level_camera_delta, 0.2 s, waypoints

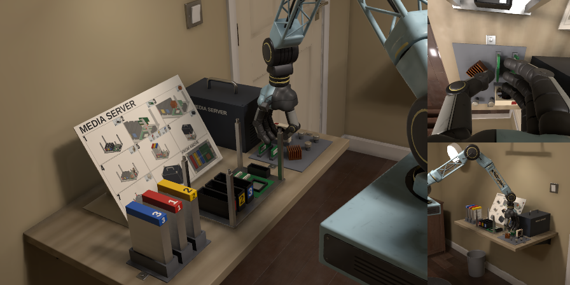R 142 723 1414, -5 100 3, -82 -6 58, 16, tips 0 -21 175, 30 19 178, 0 19 178, -30 19 178. Base. Camera 796, -4 46 89, 100 8 0

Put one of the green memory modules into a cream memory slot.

R500502499500500500484t500520491i500489496m500489496r500489496
